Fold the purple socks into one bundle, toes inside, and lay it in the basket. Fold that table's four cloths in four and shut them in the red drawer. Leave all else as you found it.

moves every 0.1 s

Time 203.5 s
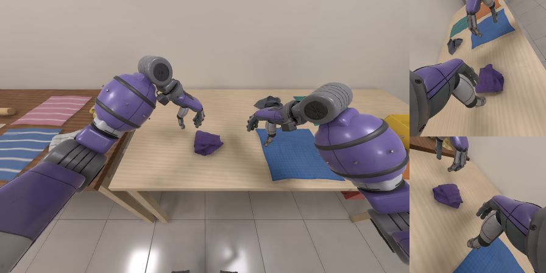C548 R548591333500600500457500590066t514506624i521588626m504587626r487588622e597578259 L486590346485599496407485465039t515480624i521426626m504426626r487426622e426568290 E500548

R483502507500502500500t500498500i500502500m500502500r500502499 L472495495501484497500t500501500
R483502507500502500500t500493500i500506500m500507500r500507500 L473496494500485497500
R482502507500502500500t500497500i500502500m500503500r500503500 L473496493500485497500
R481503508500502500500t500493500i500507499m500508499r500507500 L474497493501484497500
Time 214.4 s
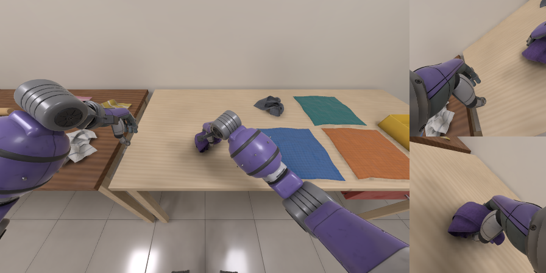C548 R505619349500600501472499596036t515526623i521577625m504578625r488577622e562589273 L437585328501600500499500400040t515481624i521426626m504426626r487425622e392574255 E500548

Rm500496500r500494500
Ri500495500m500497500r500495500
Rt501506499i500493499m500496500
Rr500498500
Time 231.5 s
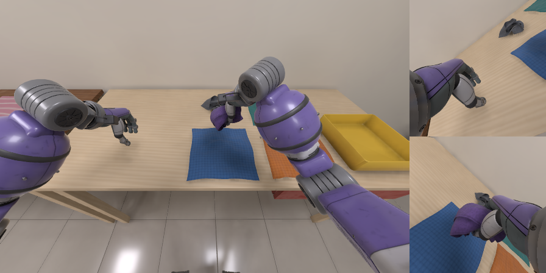C548 R520583344500600499481501598015t515534623i521564625m504564624r488561622e569579280 L438585328501600500499500400040t515481624i521426626m504426626r487425622e393574255 E500548

B500489500
B500482500
B500476500
B499472500
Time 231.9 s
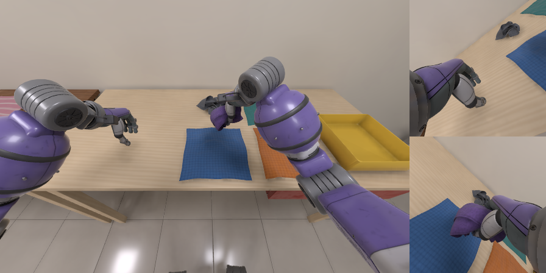C548 R520583344500600499481501598015t515534623i521564625m504564624r488561622e569579281 L437585328501600500498500400040t515481624i521426626m504426626r487425622e393574255 E500548

B499468500
B500466500
B500464500
B500465499
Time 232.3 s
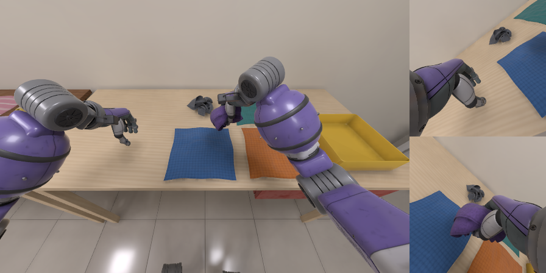C548 R520583344500600499481501598015t515534623i521564625m504564624r488561622e567579280 L437585328501600500499500400040t515481624i521426626m504426626r487425622e390574255 E500548

B500467499
B500471500
B500475500
B500480500
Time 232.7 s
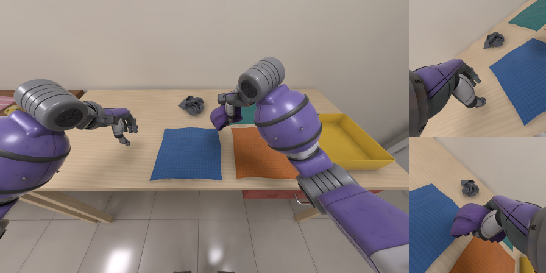C548 R520583345500600499481501598015t515534623i521564625m504564624r488561622e568579281 L437585328501600500499500400040t515481624i521426626m504426626r487425622e391574255 E500548

B500486500
B500492500
hold
hold
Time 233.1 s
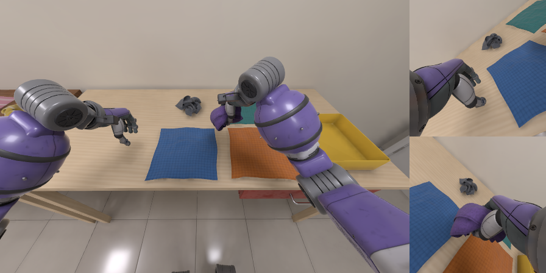C548 R520583344500600499481501598015t515534623i521564625m504564624r488561622e569579281 L437585328501600500499500400040t515481624i521426626m504426626r487425622e393574255 E500548

B500500500
B500498500
B500497500
B500496500
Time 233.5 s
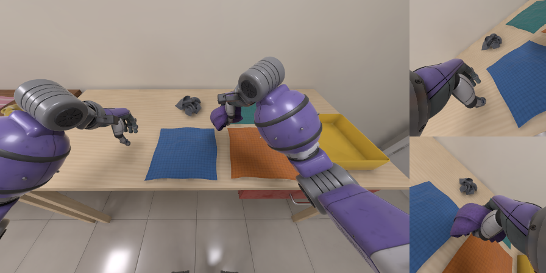C548 R520583344500600499481501598015t515534623i521564625m504564624r488561622e569579281 L437585328501600500499500400040t515481624i521426626m504426626r487425622e392574255 E500548

B500496500
B500496500
B500495500
B500494500
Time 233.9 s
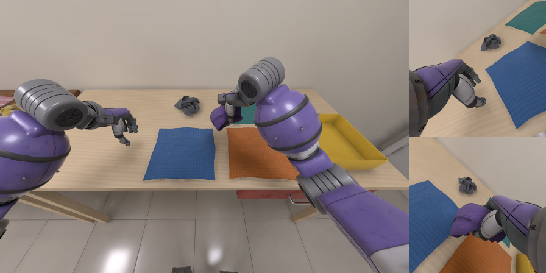C548 R520583344500600499481501598015t515534623i521564625m504564624r488561622e569579281 L437585328501600500499500400040t515481624i521426626m504426626r487425622e393574255 E500548

B500494500
B500493500
B500493500
B500493500
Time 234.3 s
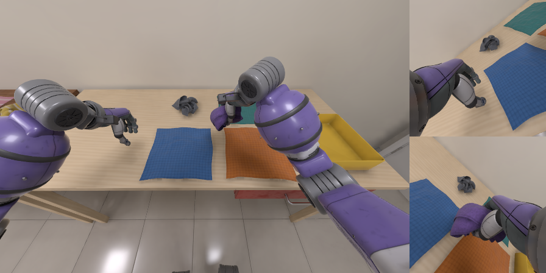C548 R520583344500600499481501598015t515534623i521564625m504564624r488561622e569579281 L437585328501600500499500400040t515481624i521426626m504426626r487425622e392574255 E500548

B500492500
B500491500
B500491500
B500491500
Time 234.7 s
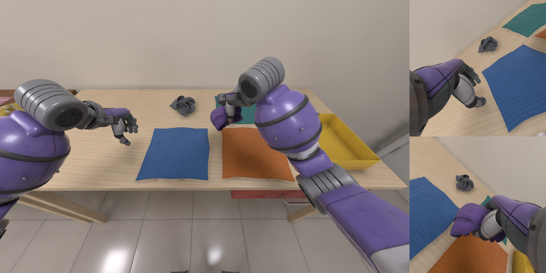C548 R520583344500600499481501598015t515534623i521564625m504564624r488561622e569579281 L437585328501600500499500400040t515481624i521426626m504426626r487425622e392574255 E500548

B500491500
B500490500
B500489500
B500489500
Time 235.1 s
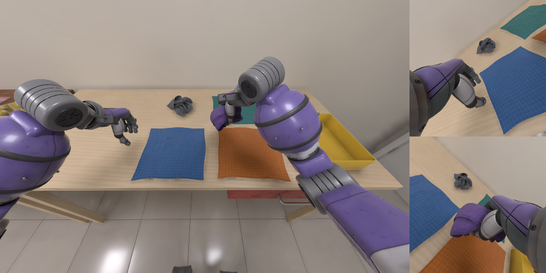C548 R520583344500600499481501598015t515534623i521564625m504564624r488561622e569579281 L437585328501600500499500400040t515481624i521426626m504426626r487425622e392574255 E500548

B500490500
B500490500
B500489500
B500488500
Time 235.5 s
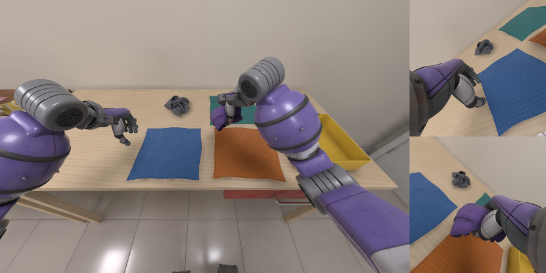C548 R520583344500600499481501598015t515534623i521564625m504564624r488561622e569579281 L437585328501600500499500400040t515481624i521426626m504426626r487425622e392574255 E500548

B500489500
B500489500
B500489500
B500489500
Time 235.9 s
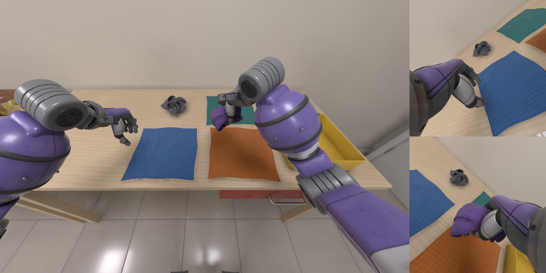C548 R520583344500600499481501598015t515534623i521564625m504564624r488561622e569579281 L437585328501600500499500400040t515481624i521426626m504426626r487425622e392574255 E500548

B500489500
B500489500
B500489500
B500490500
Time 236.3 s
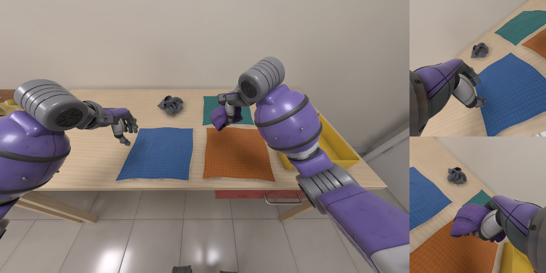C548 R520583344500600499481501598015t515534623i521564625m504564624r488561622e569579281 L437585328501600500499500400040t515481624i521426626m504426626r487425622e392574255 E500548

B500490500
B500490500
B500490500
B500491500
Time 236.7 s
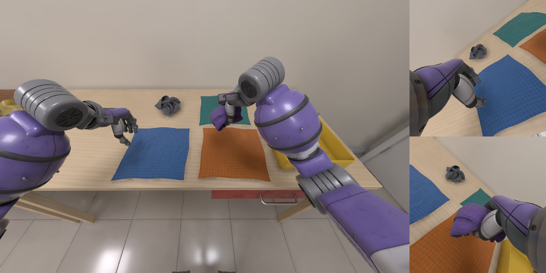C548 R520583344500600499481501598015t515534623i521564625m504564624r488561622e569579281 L437585328501600500499500400040t515481624i521426626m504426626r487425622e392574255 E500548

B500491500
B500492500
B500492500
B500492500
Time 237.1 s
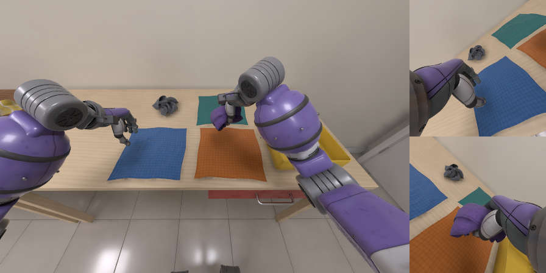C548 R520583344500600499481501598015t515534623i521564625m504564624r488561622e569579281 L437585328501600500499500400040t515481624i521426626m504426626r487425622e392574255 E500548

B500493500
B500493500
B500494500
B500495500
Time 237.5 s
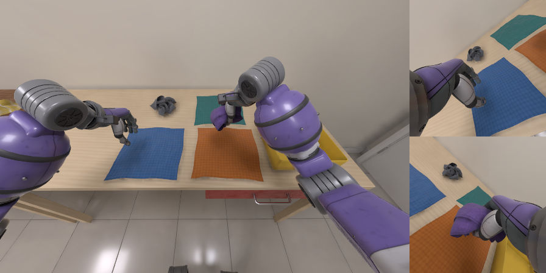C548 R520583344500600499481501598015t515534623i521564625m504564624r488561622e569579281 L437585328501600500499500400040t515481624i521426626m504426626r487425622e392574255 E500548

B500495499
B500495500
B500496500
B500497500
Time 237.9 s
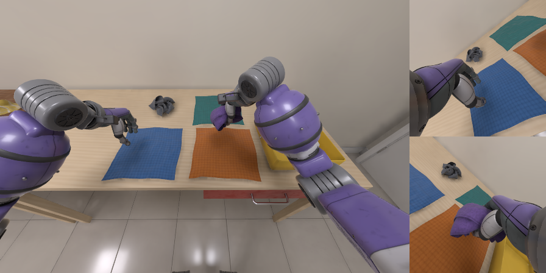C548 R520583345500600499481501598015t515534623i521564625m504564624r488561622e569579281 L437585328501600500499500400040t515481624i521426626m504426626r487425622e392574255 E500548

B500498500
B500498500
hold
hold
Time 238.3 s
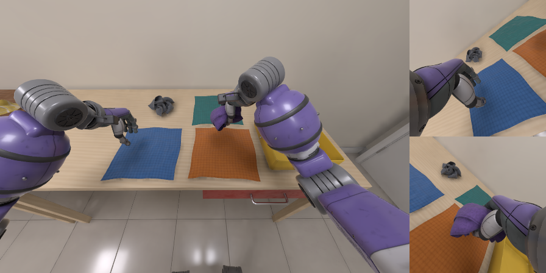C548 R520583344500600499481501598015t515534623i521564625m504564624r488561622e569579281 L437585328501600500499500400040t515481624i521426626m504426626r487425622e392574255 E500548

B500497500
B500490500
B500481500
B500474500
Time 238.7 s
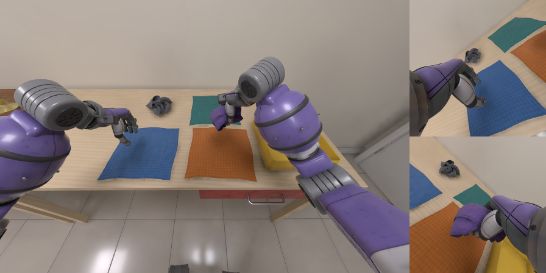C548 R520583344500600499481501598015t515534623i521564625m504564624r488561622e568579280 L438585329501600500498500400040t515481624i521426626m504426626r487425622e391574255 E500548

B500472500
B500473500
B499477500
B499485500
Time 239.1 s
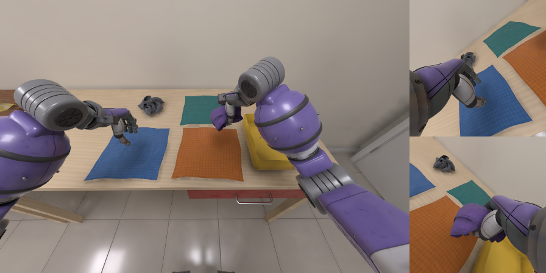C548 R520583344500600499481501598015t515534623i521564625m504564624r488561622e568579281 L437585328501600500499500400040t515481624i521426626m504426626r487425622e391574255 E500548

hold
hold
hold
hold
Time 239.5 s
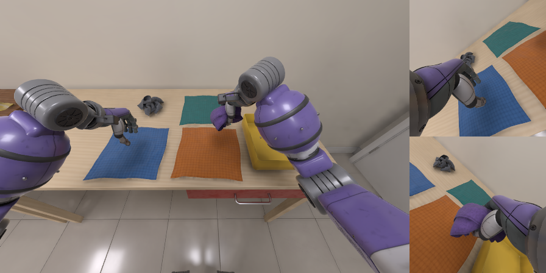C548 R520583344500600499481501598015t515534623i521564625m504564624r488561622e570579280 L438585328501600500498500400040t515481624i521426626m504426626r487425622e393574255 E500548

hold
hold
hold
hold
hold
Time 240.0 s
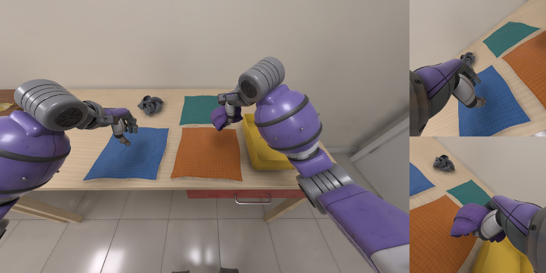C548 R520583344500600499481501598015t515534623i521564625m504564624r488561622e569579280 L437585328501600500499500400040t515481624i521426626m504426626r487425622e393574255 E500548

R508500501
R516500502500501500500
R525500503
R532500504500501500500
